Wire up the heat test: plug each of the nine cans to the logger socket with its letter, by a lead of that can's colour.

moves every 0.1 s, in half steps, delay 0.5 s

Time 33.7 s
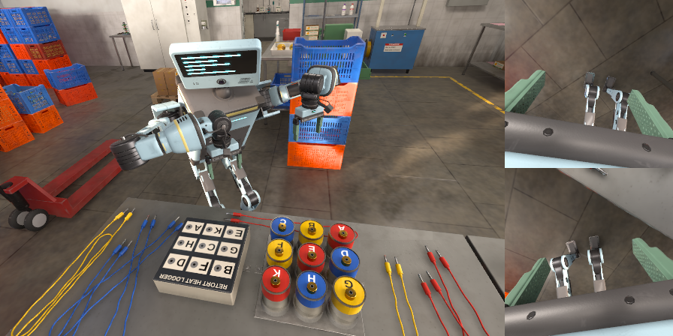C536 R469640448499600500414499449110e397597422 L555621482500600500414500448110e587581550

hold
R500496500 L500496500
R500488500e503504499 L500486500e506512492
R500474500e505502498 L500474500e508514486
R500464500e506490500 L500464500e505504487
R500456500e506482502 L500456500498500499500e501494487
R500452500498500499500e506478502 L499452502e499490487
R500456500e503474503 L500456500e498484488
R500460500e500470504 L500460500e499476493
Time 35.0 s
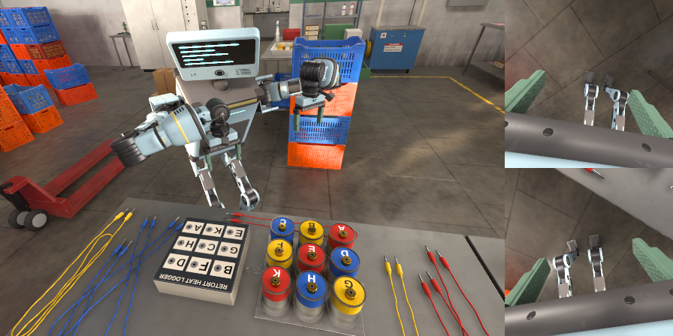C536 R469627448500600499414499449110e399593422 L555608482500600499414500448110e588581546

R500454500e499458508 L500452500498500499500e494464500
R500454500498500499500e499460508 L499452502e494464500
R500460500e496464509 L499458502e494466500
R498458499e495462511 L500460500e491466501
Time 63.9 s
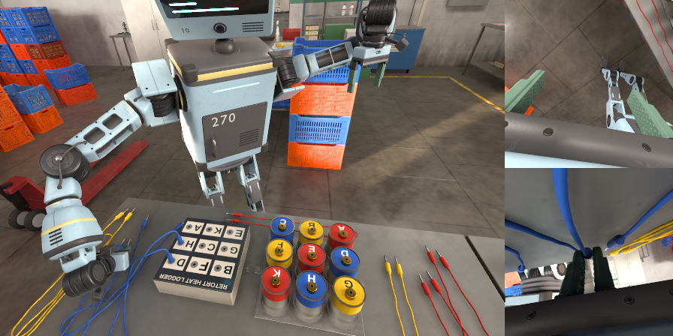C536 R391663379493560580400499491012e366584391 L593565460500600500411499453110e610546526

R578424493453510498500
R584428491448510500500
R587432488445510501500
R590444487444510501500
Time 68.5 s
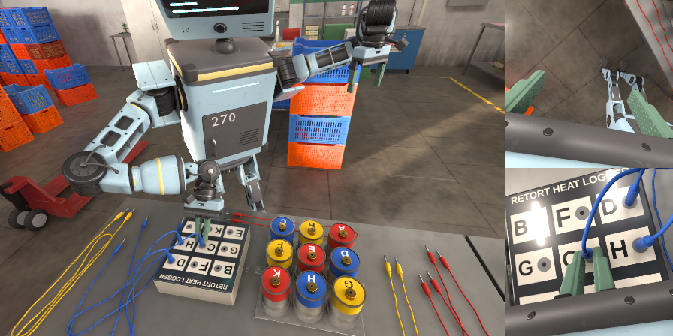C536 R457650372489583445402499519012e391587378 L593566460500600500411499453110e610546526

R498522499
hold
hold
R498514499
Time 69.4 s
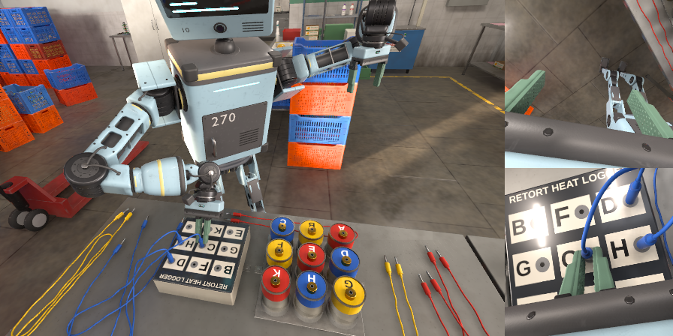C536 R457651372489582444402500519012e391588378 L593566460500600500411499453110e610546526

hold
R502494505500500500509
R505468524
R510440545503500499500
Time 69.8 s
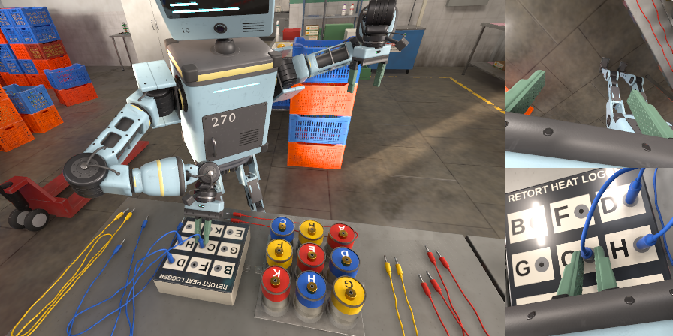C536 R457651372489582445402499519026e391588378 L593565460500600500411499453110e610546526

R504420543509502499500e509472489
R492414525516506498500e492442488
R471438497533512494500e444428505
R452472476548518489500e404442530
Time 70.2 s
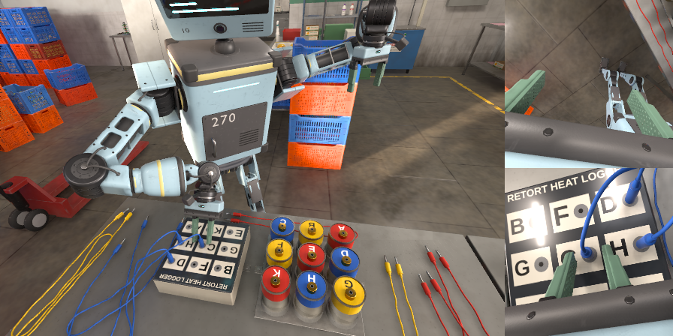C536 R457648374489583445402499519035e392588378 L593565460500600500411499453110e610546526

R442492468554520483500e392464549
R441498469555520482500e404482554
R442500474553520481500
R441502480552520478500
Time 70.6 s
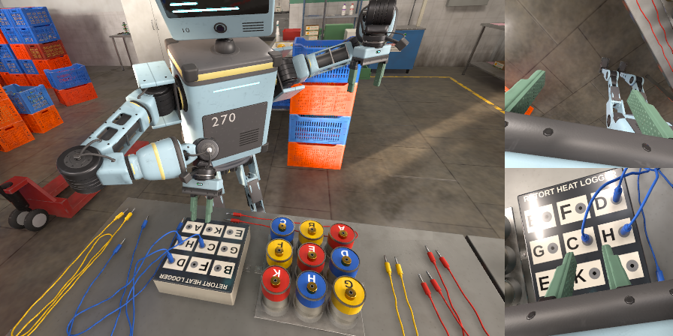C536 R455632380489589456403499522035e388578377 L593565460500600500411499453110e610546526

R438502492551520476500
R437498507551520476500
R442496526549520475500
R452496543548520472500
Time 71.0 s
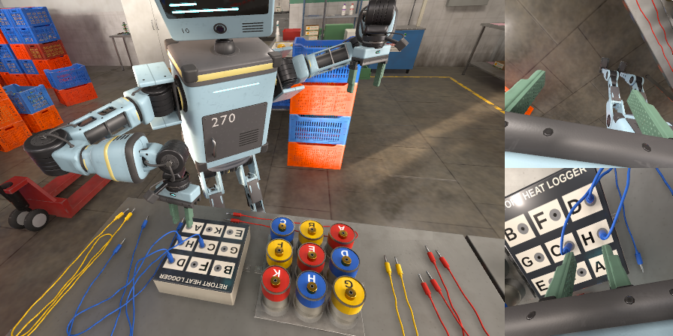C536 R443631373498600497407499536035e368572388 L593565460500600499411499453110e610546526

R465500559549520470500
R475506572547520470500
R483522577543520468500
R490542576541518469500
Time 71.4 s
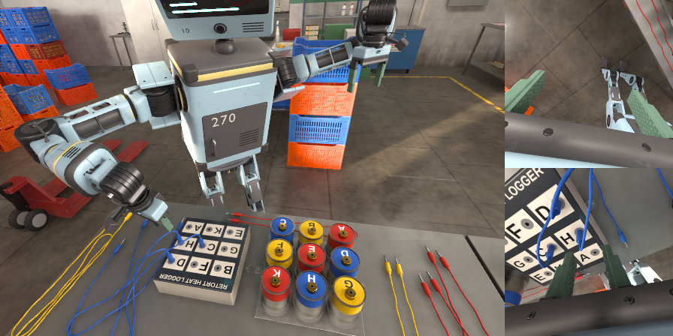C536 R430631374518593533413499550035e356569399 L593565460500600500411499453110e610546526

R495566565530512475500
R498586547517508485500
R499600528509504493500
R498602514
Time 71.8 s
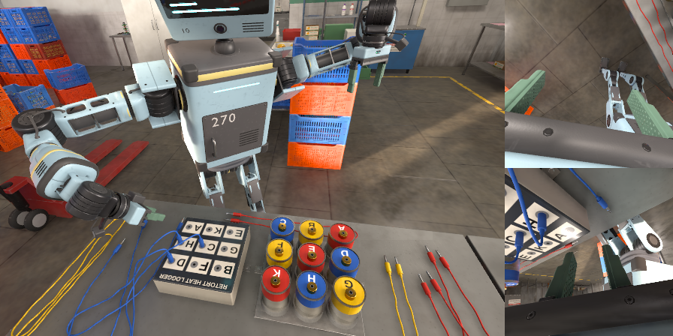C536 R424633388544570557421499562035e348567409 L593565460500600500411499453110e610546526

R498584506
R499560502
R499532502
hold
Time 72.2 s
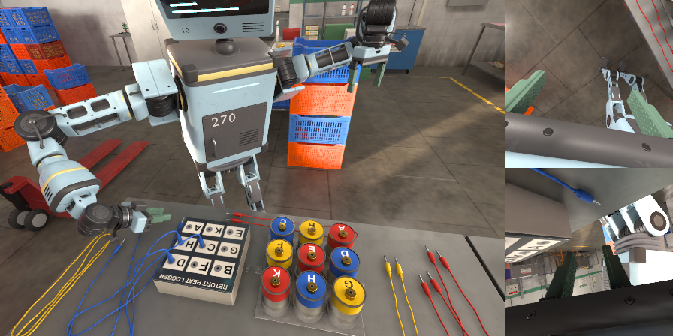C536 R424650399556553563426499567035e349572407 L593565460500600500411499453110e610546526

hold
hold
R515510517497486501500
R528520533496476500500e522516477
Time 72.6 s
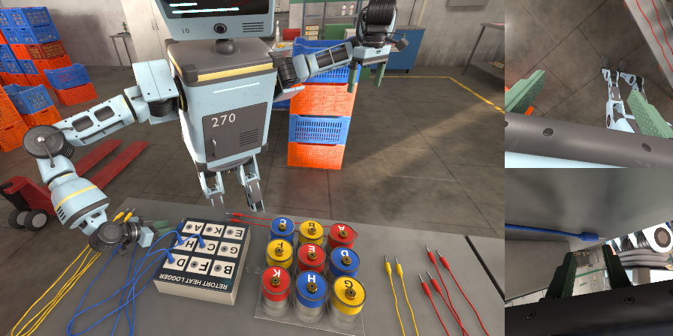C536 R423663400556553563426498567035e353578403 L593565460500600500411499453110e610546526

R529522536496482500500
R518516525
R507514516500498500500
R502512505
R501512498
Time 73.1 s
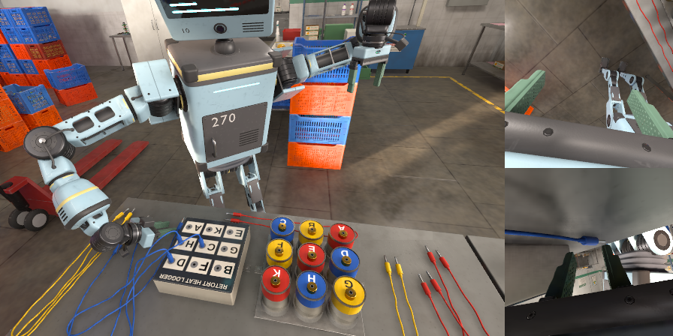C536 R425665402552554566422499562035e356580401 L593565460500600500411499453110e610546526

R501510498
hold
hold
hold
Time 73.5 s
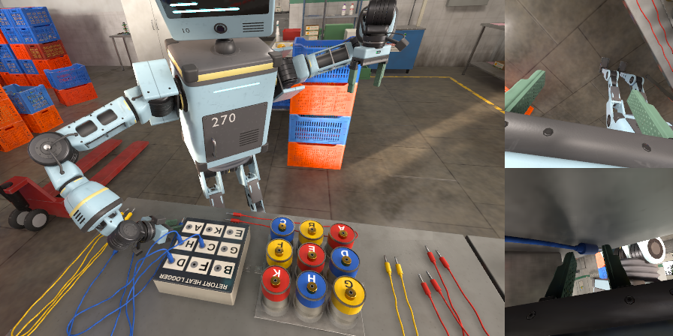C536 R429669407548555568418500557035e357582399 L593565460500600500411499453110e610546526

R500504500498500499465
R500502500
hold
hold
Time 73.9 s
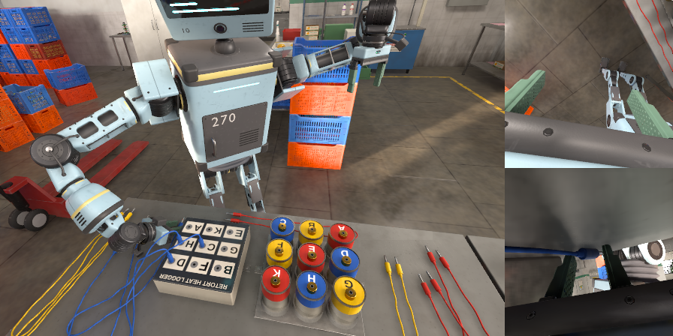C536 R429669407548555569418500557035e358583399 L593565460500600500411499453110e610546526

hold
hold
hold
hold
R503462499
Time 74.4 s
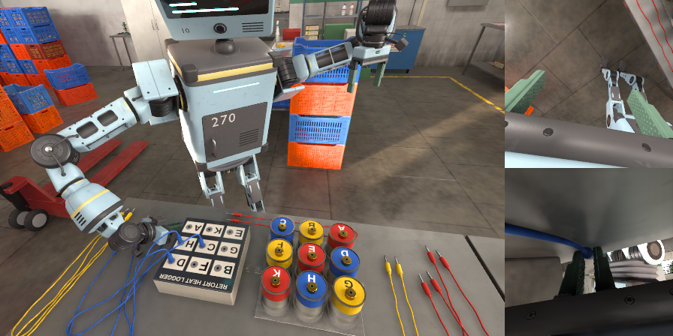C536 R428669407548555569418500557012e357583399 L593565460500600500411499453110e610546526

R503424499
R503400499
R505396498500500500500
R517398490496498505500
R532408479491494507500
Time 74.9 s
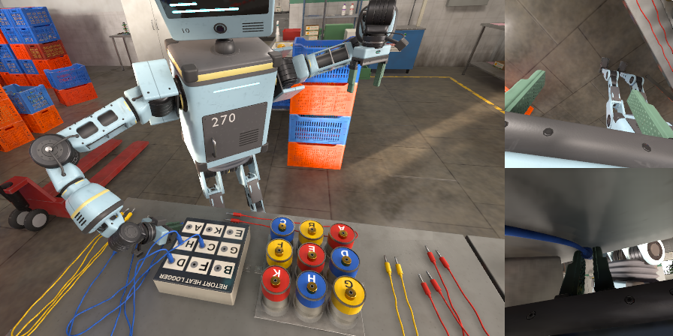C536 R429667407548555568418500557012e356581400 L593565460500600500411499453110e610546526

R555430462482490512500
R571454447473486517500
R581470438469484518500e564516427
R585478435467484517500
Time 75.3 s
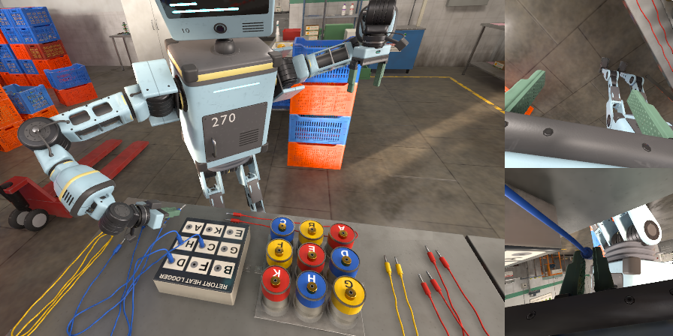C536 R430645406547557567418500557012e350571406 L593565460500600500411499453110e610546526

R585482435467484517500
R585486435465484516500
R586488433463484515500
R586490433463484515500e606488442
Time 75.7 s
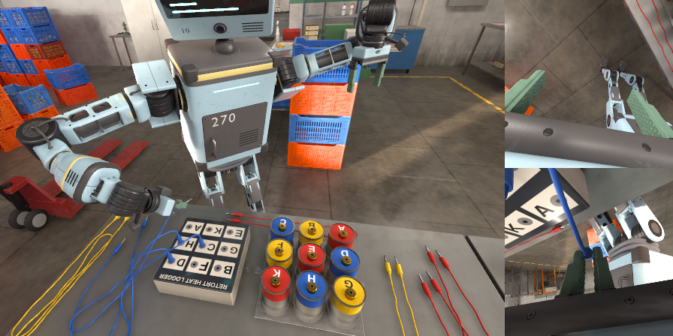C536 R444633396533573559413500549012e358573396 L593565460500600500411500453110e610546526

R586490433464484513500e608482451
R586490432462482513500e609482460
R588490432461482510500e608482469
R588490432461484510500e607480477
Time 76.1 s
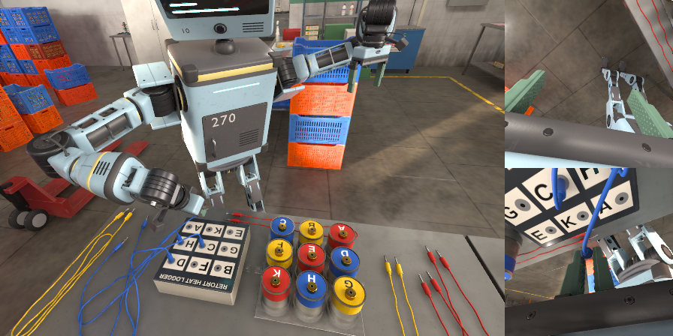C536 R462630382517590541407500537012e378574381 L593565460500600500411500453110e610546526

R587488430462484508500e603478486
R587488430461482506500e600478493
R587490430461482506500e597482501
R590490429461482506500e597484507
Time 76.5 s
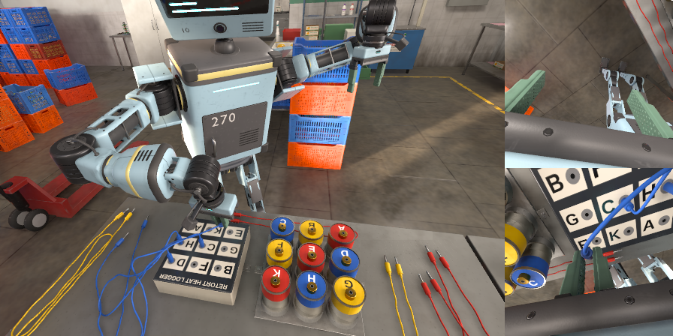C536 R481628367504599516403500525012e402571372 L593566460500600500411500453110e610546526

R592492429460482503500e594488513
R592494429460482503500e590494517
R589496431461482501500e588500523
R586502433461482499500e582506527
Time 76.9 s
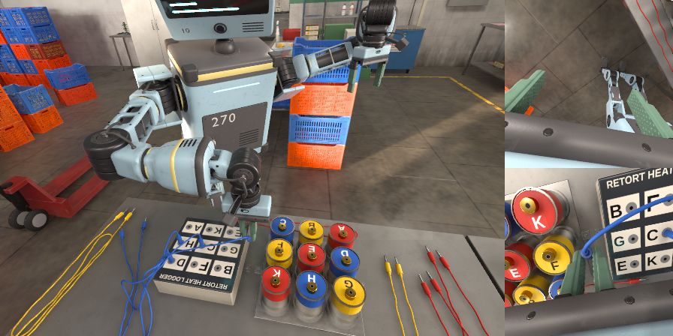C536 R500625353498599488401500514012e424566370 L593565460500600500411500453110e610546526

R572502445468486500500
R550506462477490499500
R526504478487494499500
hold
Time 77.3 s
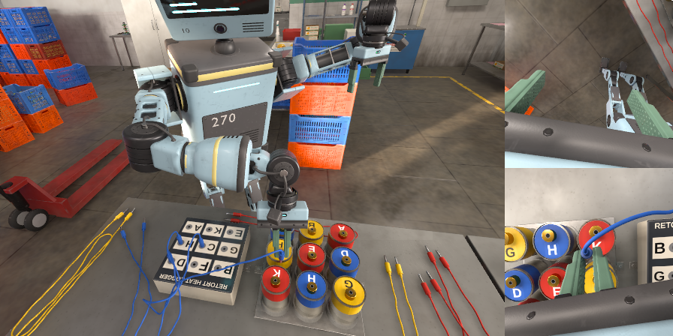C536 R520623338499592460400500501012e444564374 L593566460500600500411500453110e610546526

hold
hold
hold
R500502500
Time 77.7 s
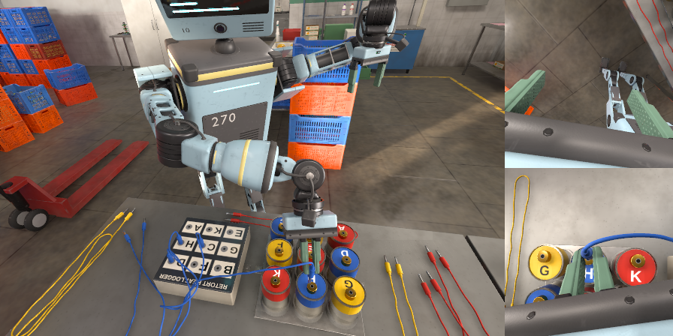C536 R532623329503583444400500494012e456566379 L593566460500600500411499453110e610546526

R500504500
hold
hold
hold
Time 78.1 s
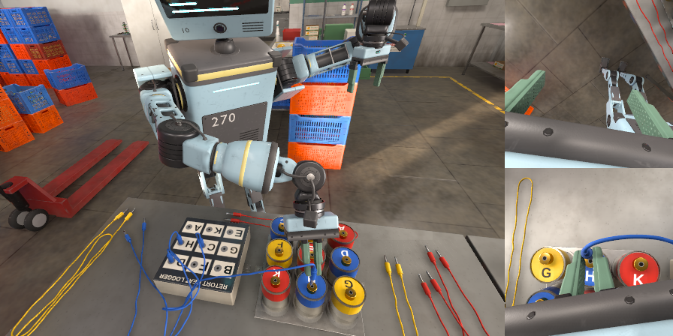C536 R532623329504583444400500493012e456566379 L593565460500600500411499453110e610546526

R504504502
R508508507
R509514510
R506516507
R501516503
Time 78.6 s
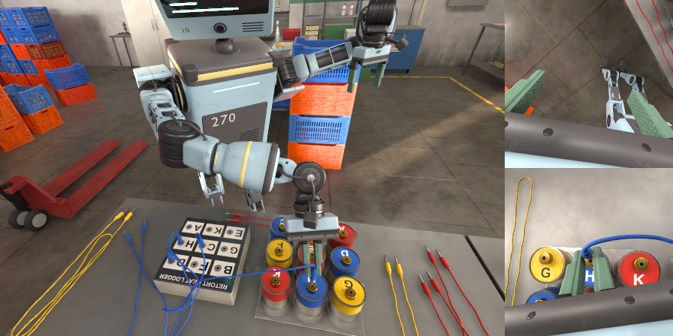C536 R532624329504583445400500493012e456566379 L593565460500600500411499453110e610546526

R500514500
R500512500
R500510500
R500508500
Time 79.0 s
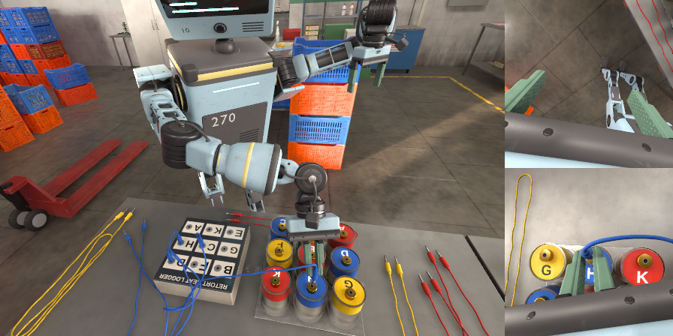C536 R534626331503583445400500493012e457568380 L593565460500600500411499453110e610546526

R500506500
hold
hold
hold
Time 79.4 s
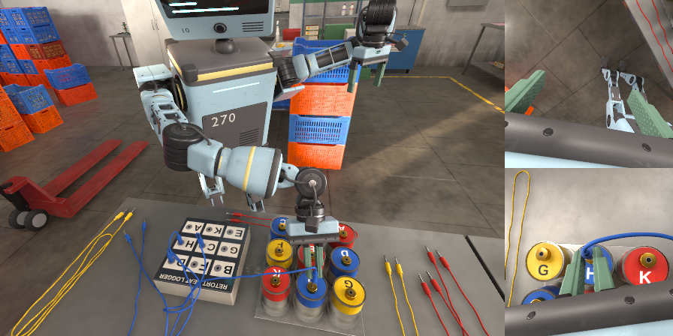C536 R534629331504583445400500493012e457569380 L593565460500600500411499453110e610546526

hold
R500504500
R500508500
R500512500
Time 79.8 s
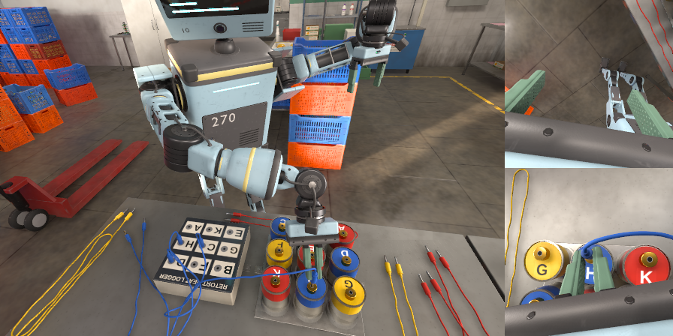C536 R534629331503583445400500493012e457570380 L593565460500600500411499453110e610546526

R500510500
R501510498
R501514498502500501500
R501516498
R500514500
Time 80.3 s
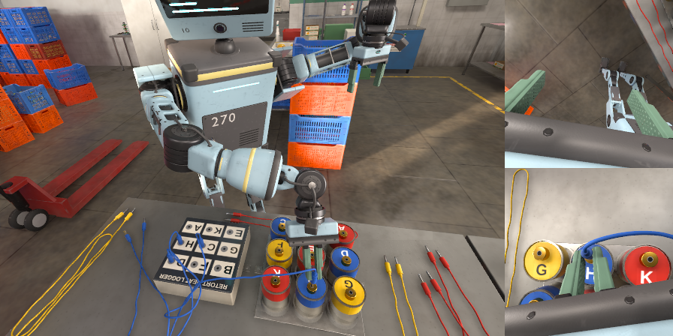C536 R534630331504583445400500493012e457571380 L593565460500600500411499453110e610546526

R500516500
R501520498
R501520498
R499524497
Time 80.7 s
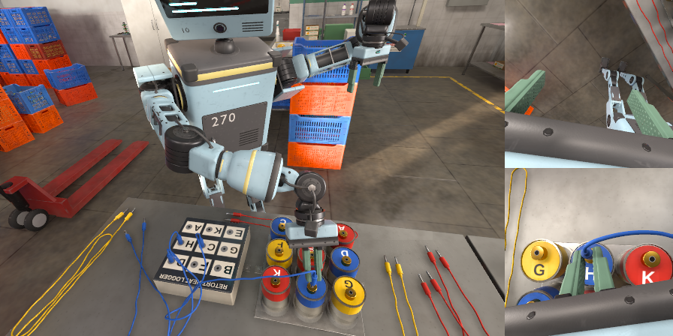C536 R534632331503583445400500493012e458572380 L593565460500600500411499453110e610546526

R499526497
R499522497
R501522498
R501522498
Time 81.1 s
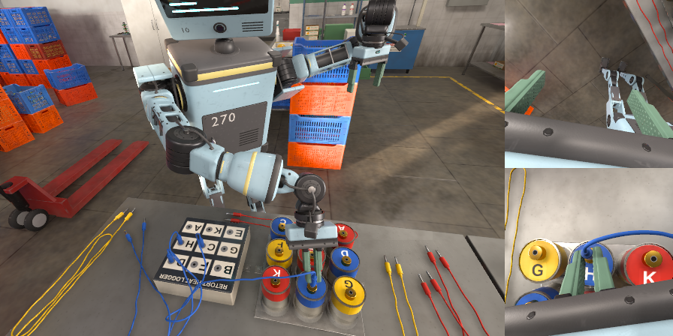C536 R534633331503583444400500494012e458572381 L593565460500600500411499453110e610546526

R499524497502498501500
R499528497
R499528497502500501500
hold
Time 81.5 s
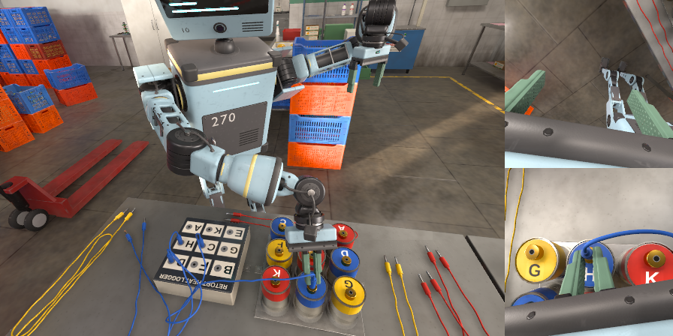C536 R534636331504583444400500493012e458574381 L593565460500600500411499453110e610546526

hold
R499520497
R499514497
R501512498
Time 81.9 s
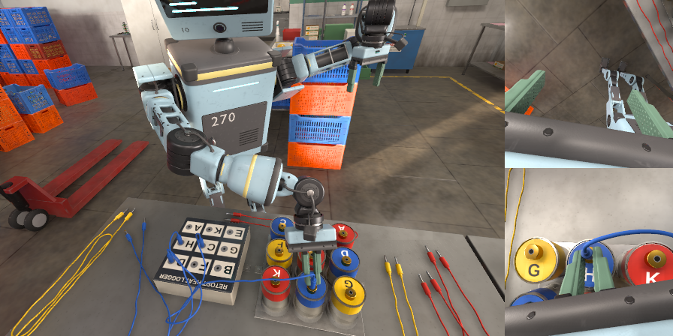C536 R534636331504582443400500493012e458574381 L593565460500600499411499453110e610546526

R501510498504500502514
hold
hold
hold
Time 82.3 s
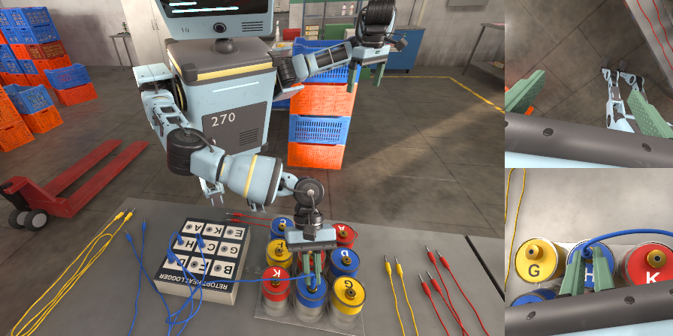C536 R534636331504582443400500493012e458574380 L593566460500600500411499453110e610546526

R498494506
R497474523
R496446542
R488422549
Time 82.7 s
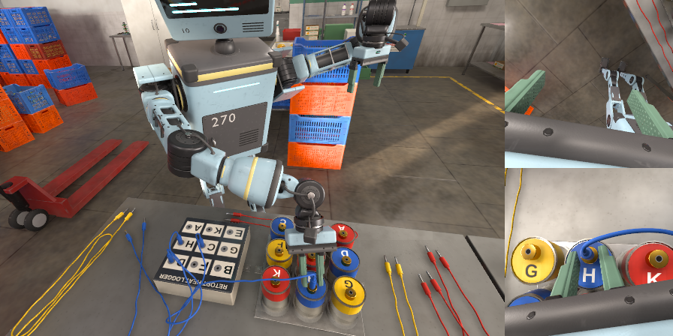C536 R534637330503583444400500493026e458575381 L593565460500600500411499453110e610546526

R474416548e459444479
R441440539e433454473
R409476532e409474469
R394500528e397490471
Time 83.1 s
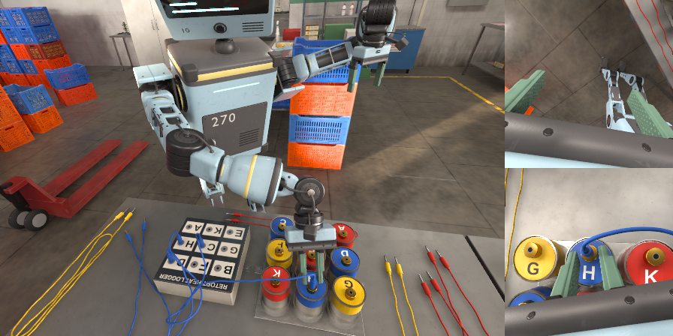C536 R533633334503583444400500493026e456571379 L593565460500600499411499453110e610546526

R391514529502500501500e397498477
R392518531e396502485
R392516531506498500500e395502494
R391518533516494502500e390502500
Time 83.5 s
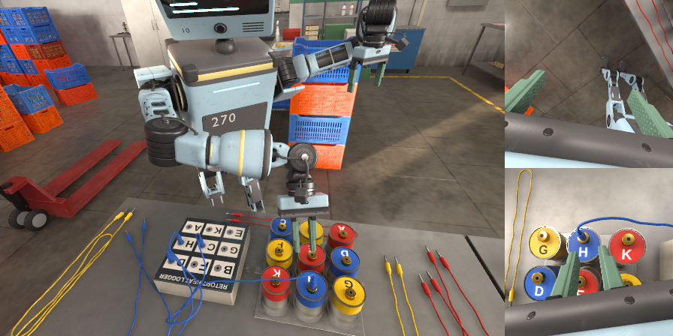C536 R524618343504583444400500493026e442562373 L593565460499600499411499453110e610546526

R391522535526490504500e385504507
R392520538537486504500e383502517
R392520542545482506500e385502527
R392518542548480509500
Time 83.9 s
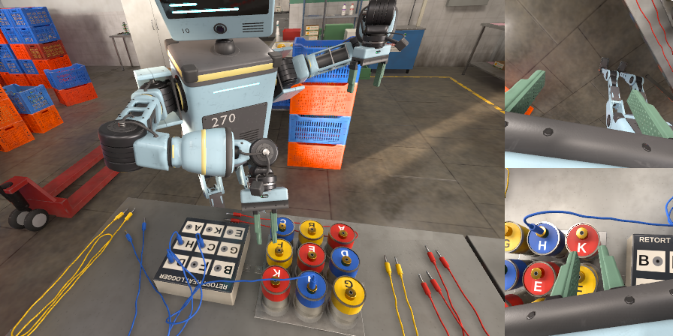C536 R501620349504583444400500492026e420561370 L593565460500600499411499453110e610546526

R389520543551480512500
R389520543550480514500
R387518543550478514500
R387514543551478517500
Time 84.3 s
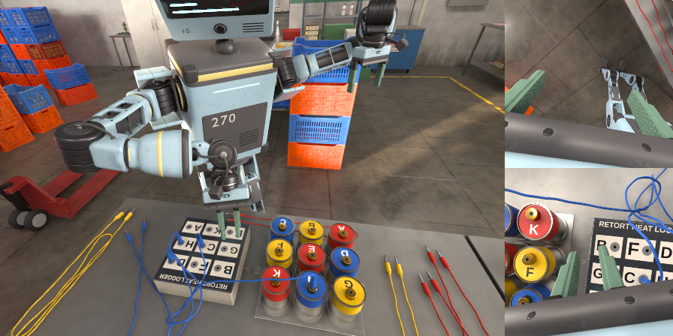C536 R478624357506593464401500484026e395562373 L593565460500600500411499453110e610546526

R386512542550478520500
R386514542547478522500
R384514541547480523500e472504521
R386522540546480525500
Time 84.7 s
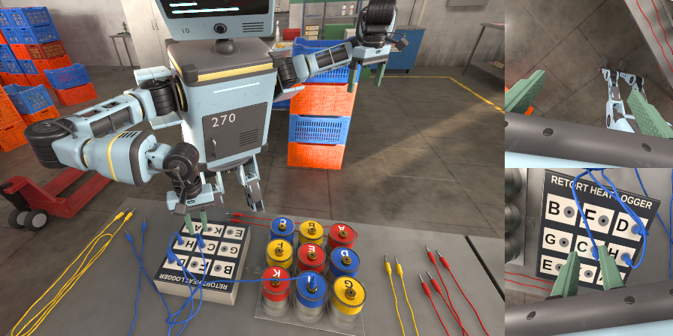C536 R455627366500600499405500469026e376564381 L593565460500600500411499453110e610546526

R390530537543480526500
R393540534539480527500
R396546531537480526500
R404554530535482525500
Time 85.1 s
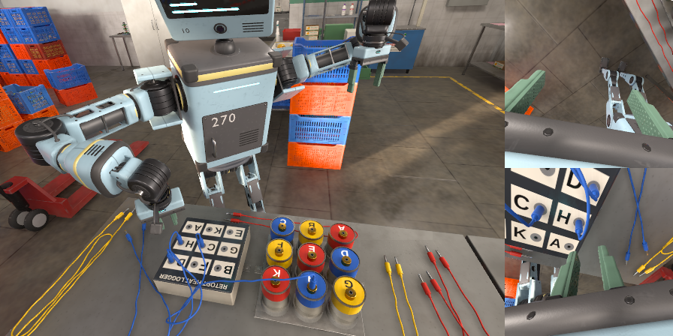C536 R430630375484593533411501454026e368565387 L593565460500600500411499453110e610546526

R411560526531482526500
R433576520522486520500
R457590515513492512500e532536481
R477582508506496507500
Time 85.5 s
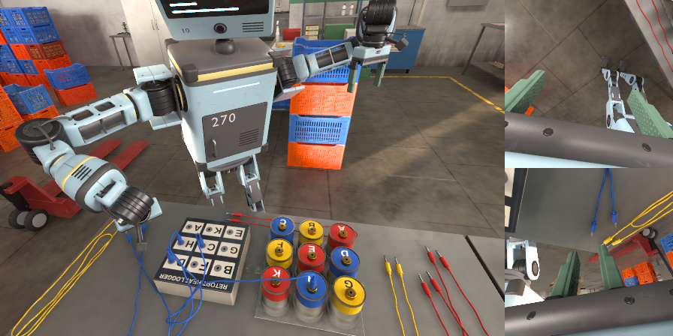C536 R407637382461574554419501441026e365569389 L593565460500600500411499453110e610546526

R491560501
R500532500
hold
hold
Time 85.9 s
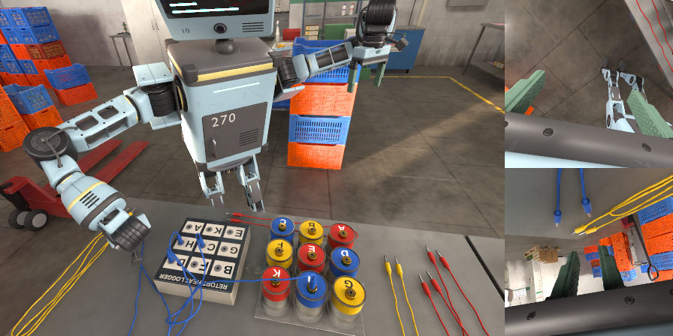C536 R390652387445555563426502433026e370577387 L593565460500600500411499453110e610546526

R500500500
hold
hold
R500498500
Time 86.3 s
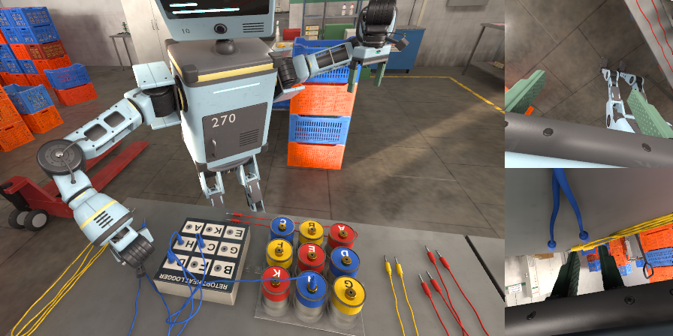C536 R389663388443552563426501432026e373581385 L593565460500600499411499453110e610546526

hold
R500498500
hold
hold
hold
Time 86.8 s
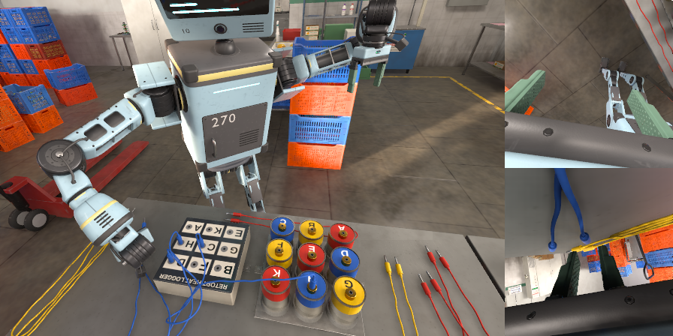C536 R389663388443553563426501432026e373580385 L593565460500600500411499453110e611546526

R489514515498500499496
R481526531496502498500
R476526531496502498500
R480518522
R488514513
R498512504
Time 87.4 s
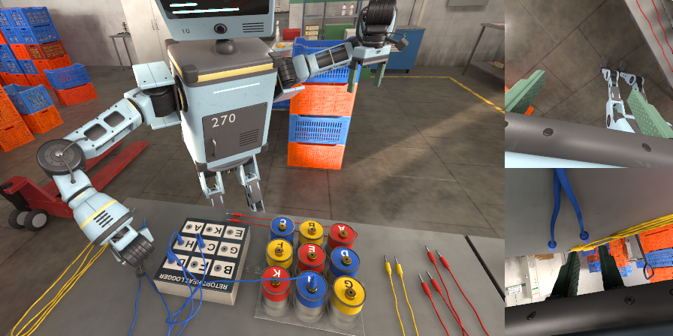C536 R388663388443553563426501432026e372581386 L593565460500600500411499453110e610546526

R501510498
R500510500
hold
R500504500
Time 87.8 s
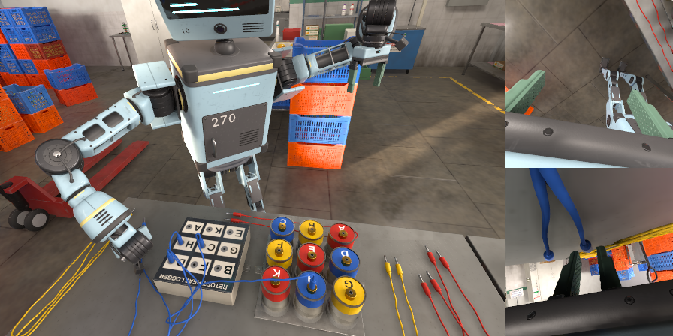C536 R384668394444555562426500433022e369581388 L593565460500600500411499453110e610546526

hold
hold
R500502500500500500478
R500494500
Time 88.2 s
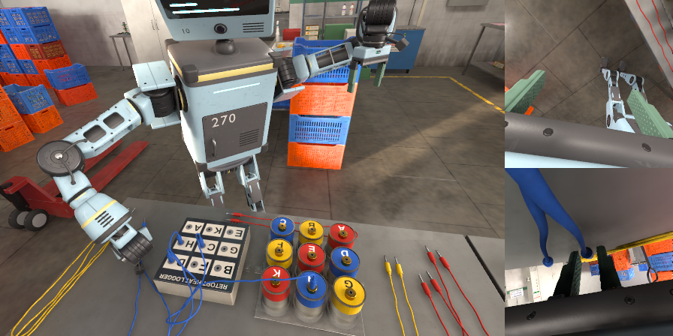C536 R384670394444554562426500433022e370582388 L593565460500600500411499453110e610546526

R504466502499500497500
R508436501497500497500
R524418499494502493500
R542414498490504492500e472458516
R563420493486506488500e483462510
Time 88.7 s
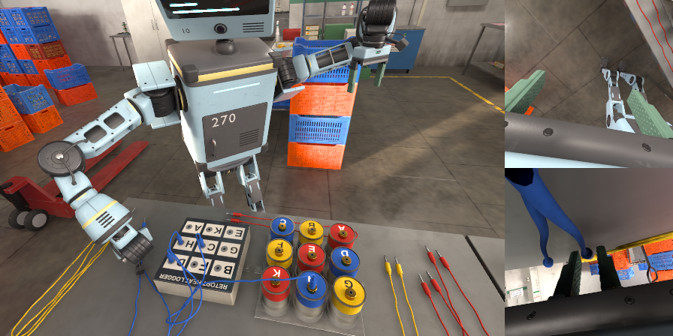C536 R384670394443554562426500433013e370582388 L593565460500600500411499453110e611546526

R581432492481508484500
R592444492478508480500
R594452491478508480500
R600456489476508479500
